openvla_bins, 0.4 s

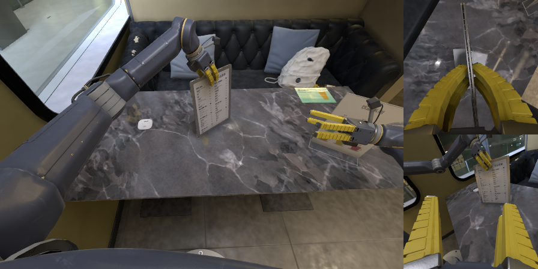R 361 -42 598, -93 -24 28, 36 -37 86, 110. L 46 -232 785, 45 44 78, 59 51 -63, 2. Camera 729, 0 -63 -77

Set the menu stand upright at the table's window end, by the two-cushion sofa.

128 128 128 128 128 128 255 128 126 126 128 128 128 0
